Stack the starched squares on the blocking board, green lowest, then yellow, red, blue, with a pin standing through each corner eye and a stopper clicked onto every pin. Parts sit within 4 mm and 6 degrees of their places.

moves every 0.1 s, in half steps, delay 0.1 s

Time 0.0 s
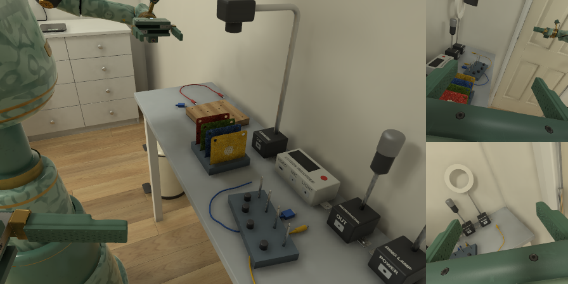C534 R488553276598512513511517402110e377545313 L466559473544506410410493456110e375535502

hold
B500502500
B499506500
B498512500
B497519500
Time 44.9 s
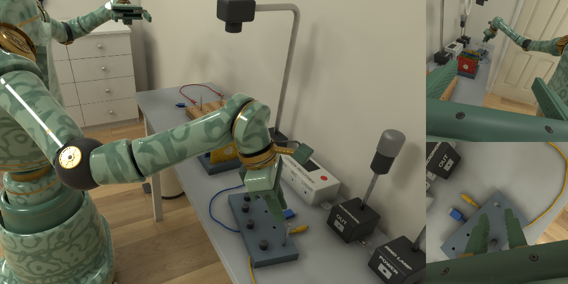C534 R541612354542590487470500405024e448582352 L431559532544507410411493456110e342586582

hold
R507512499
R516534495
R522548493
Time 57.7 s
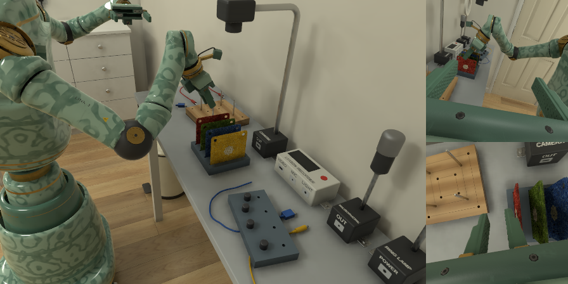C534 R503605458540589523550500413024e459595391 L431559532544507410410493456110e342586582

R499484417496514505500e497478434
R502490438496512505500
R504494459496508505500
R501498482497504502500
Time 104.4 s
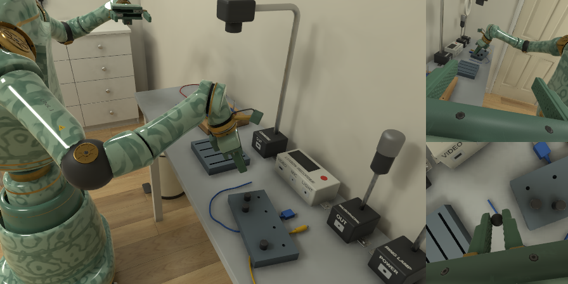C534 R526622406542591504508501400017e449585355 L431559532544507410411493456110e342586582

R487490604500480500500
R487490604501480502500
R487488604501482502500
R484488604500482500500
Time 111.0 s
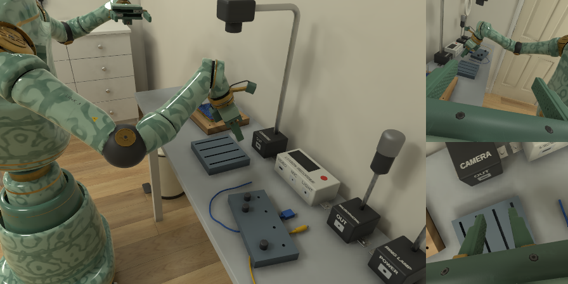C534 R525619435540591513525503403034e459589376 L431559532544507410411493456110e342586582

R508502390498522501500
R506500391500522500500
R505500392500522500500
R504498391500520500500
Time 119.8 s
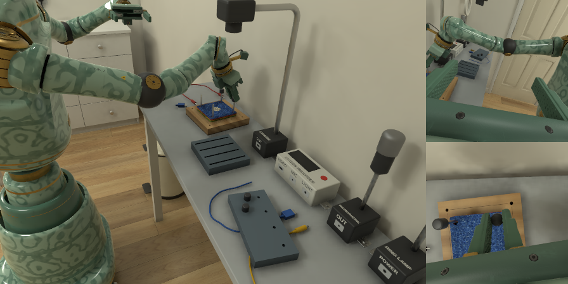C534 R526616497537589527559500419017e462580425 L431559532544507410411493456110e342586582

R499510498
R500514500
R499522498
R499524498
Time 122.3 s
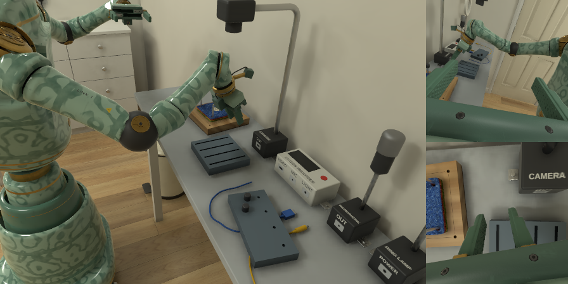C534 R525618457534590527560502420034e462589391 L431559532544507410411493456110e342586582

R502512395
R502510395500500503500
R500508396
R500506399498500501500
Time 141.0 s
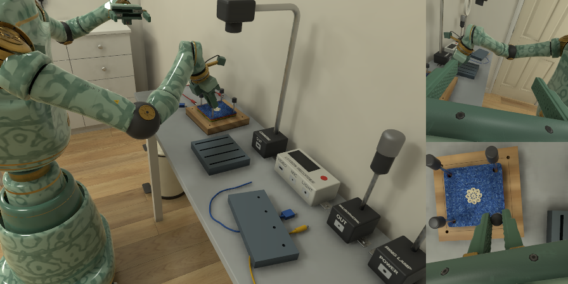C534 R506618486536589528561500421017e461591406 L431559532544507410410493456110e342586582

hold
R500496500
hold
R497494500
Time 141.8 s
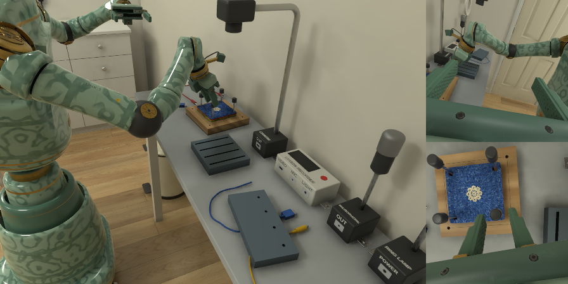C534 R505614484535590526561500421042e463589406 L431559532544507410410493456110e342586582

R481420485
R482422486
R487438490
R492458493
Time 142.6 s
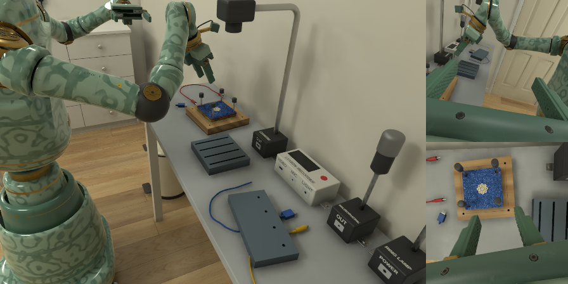C534 R499592480535590526561500421050e468577404 L431559532544507410410493456110e342586582

hold
hold
hold
hold
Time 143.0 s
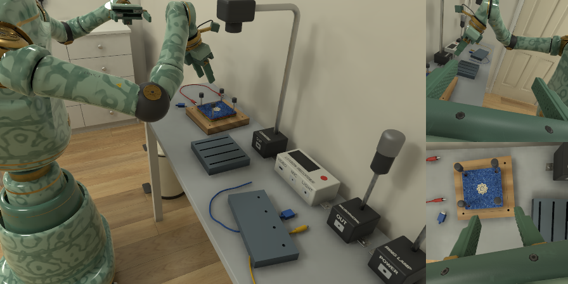C534 R499592480535590526561500421050e468577404 L431559532544507410411493456110e342586582

hold
hold
hold
hold
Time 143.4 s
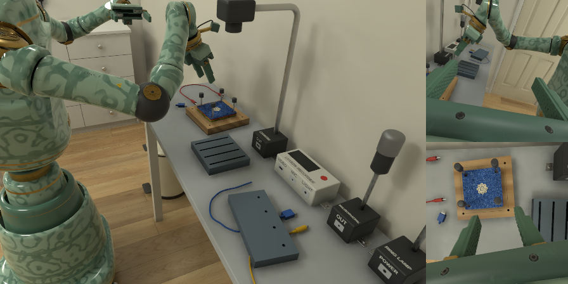C534 R499592480534590526561500421050e468577404 L431559532544507410411493456110e342586582

done
